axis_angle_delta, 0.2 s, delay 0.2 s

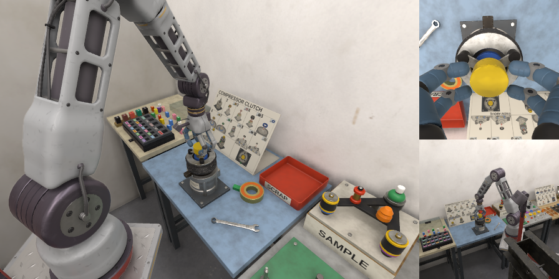R 655 -203 208, 0 1 -100, 76 66 0, 47, tips 18 -31 132, 18 32 131, -18 32 131, -18 -32 132. Base. Camera -16 -313 709, 82 9 -56, 7 -100 -6

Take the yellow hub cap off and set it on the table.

position: 0.0 0.0 -0.3; rotation: -0.50 -0.86 0.03 0.1; gripper: 3.3; thumb: 0.0 0.7 -0.1; index: 0.0 -0.8 -0.1; middle: 0.0 -0.8 -0.1; ring: 0.0 0.8 -0.1
